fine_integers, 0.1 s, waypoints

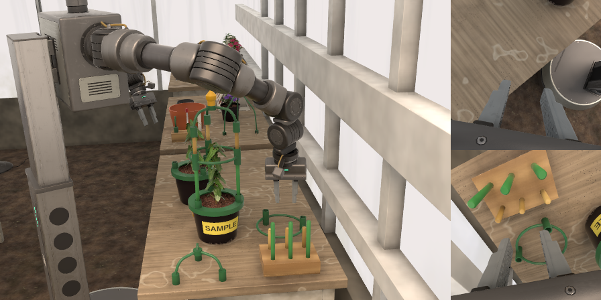R 436 -566 203, 10 12 -99, -82 57 -1, 36. L 369 341 221, 12 -48 -87, -97 -24 0, 40. Base. Camera -303 -1605 805, 44 83 -34, 88 -48 -4
43550,-56612,20259,-13869,26553,951,3606,36914,34070,22122,21759,-17004,5848,3964,0,0,0

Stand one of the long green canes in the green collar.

41195,-62162,18459,-15496,27311,-45,3600,36850,34166,22199,21772,-16990,5840,3964,0,0,1
